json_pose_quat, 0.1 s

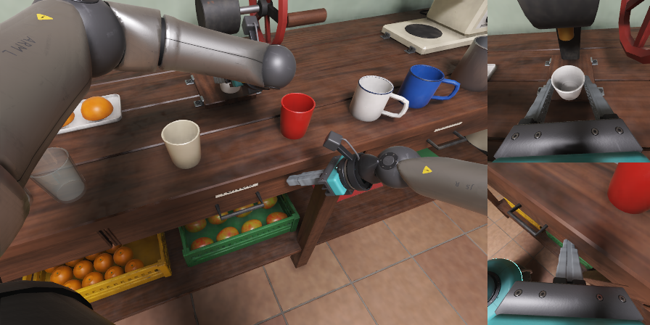R 463 81 65, 12 72 -69, 99 -17 0, 0. L 589 302 211, 55 66 -51, 77 -64 1, 57. Camera 80 32 544, 60 28 -75, 42 -91 0
{"right": {"position": [0.463, 0.081, 0.065], "rotation": [0.255, -0.703, -0.591, -0.302], "gripper": 0.000}, "left": {"position": [0.589, 0.302, 0.211], "rotation": [0.206, -0.788, -0.370, -0.448], "gripper": 0.057}}

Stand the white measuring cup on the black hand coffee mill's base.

{"right": {"position": [0.463, 0.081, 0.067], "rotation": [0.253, -0.703, -0.589, -0.307]}, "left": {"position": [0.594, 0.307, 0.209], "rotation": [0.206, -0.787, -0.371, -0.447], "gripper": 0.054}}
